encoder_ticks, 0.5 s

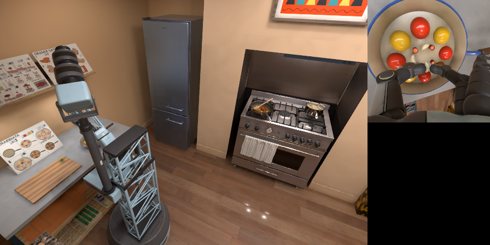R joints -3 37 -17 110 -14 32 93, 668 -198 69, -1 -30 -95, -2 -95 30, 7, tips 0 -18 158, 30 116 165, 0 12 160, -30 116 164. Torso joints 489. Base. Camera -881 619 1288, 41 -71 -57, -87 -50 0
2016,2468,1855,3300,1888,2416,3101,7,0,-18,158,30,116,165,0,12,160,-30,116,164,489,0,0,2048

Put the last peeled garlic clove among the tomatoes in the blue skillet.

2061,2474,1863,3298,1855,2377,3028,4,0,-16,157,30,119,162,0,11,159,-30,116,164,490,0,0,2048
